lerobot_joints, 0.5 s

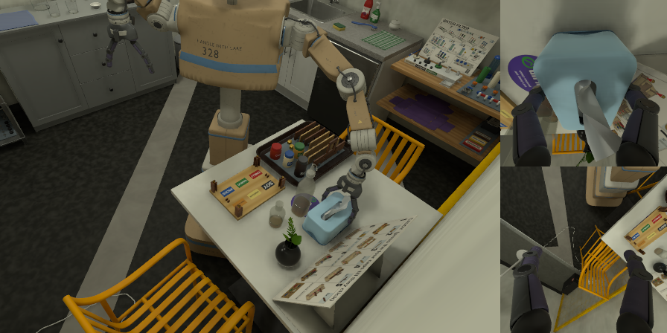R joints 157 29 -132 107 -73 52 65, 337 -278 1406, 0 0 -100, 0 100 0, 126, tips 0 -74 146, 0 74 147. L joints 79 45 -123 40 -40 31 -28, 477 513 1017, 20 -16 -97, 64 77 0, 109, tips 0 66 146, 0 -59 147. Torso joints 747. Base. Camera 1228 248 1947, -69 -7 -72, -17 98 6
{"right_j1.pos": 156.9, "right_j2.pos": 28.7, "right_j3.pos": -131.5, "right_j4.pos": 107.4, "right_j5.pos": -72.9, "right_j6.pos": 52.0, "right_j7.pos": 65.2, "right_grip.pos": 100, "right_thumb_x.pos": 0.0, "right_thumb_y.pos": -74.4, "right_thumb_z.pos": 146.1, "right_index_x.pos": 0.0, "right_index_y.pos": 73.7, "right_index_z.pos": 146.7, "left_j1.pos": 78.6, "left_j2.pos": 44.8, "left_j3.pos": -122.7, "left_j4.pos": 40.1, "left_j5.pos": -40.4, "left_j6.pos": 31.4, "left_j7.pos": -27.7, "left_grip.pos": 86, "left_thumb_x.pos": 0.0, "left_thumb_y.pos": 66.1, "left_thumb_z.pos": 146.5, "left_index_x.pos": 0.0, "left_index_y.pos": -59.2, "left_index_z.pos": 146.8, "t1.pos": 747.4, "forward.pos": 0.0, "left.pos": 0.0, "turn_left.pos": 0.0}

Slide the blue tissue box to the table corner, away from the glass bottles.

{"right_j1.pos": 156.9, "right_j2.pos": 28.6, "right_j3.pos": -131.7, "right_j4.pos": 107.3, "right_j5.pos": -72.9, "right_j6.pos": 52.0, "right_j7.pos": 65.0, "right_grip.pos": 100, "right_thumb_x.pos": 0.0, "right_thumb_y.pos": -74.4, "right_thumb_z.pos": 146.1, "right_index_x.pos": 0.0, "right_index_y.pos": 73.6, "right_index_z.pos": 146.8, "left_j1.pos": 77.8, "left_j2.pos": 65.7, "left_j3.pos": -115.8, "left_j4.pos": 61.6, "left_j5.pos": -39.2, "left_j6.pos": 19.8, "left_j7.pos": -25.9, "left_grip.pos": 72, "left_thumb_x.pos": 0.0, "left_thumb_y.pos": 48.6, "left_thumb_z.pos": 148.0, "left_index_x.pos": 0.0, "left_index_y.pos": -37.1, "left_index_z.pos": 147.2, "t1.pos": 747.3, "forward.pos": -0.1, "left.pos": 0.1, "turn_left.pos": 0.0}
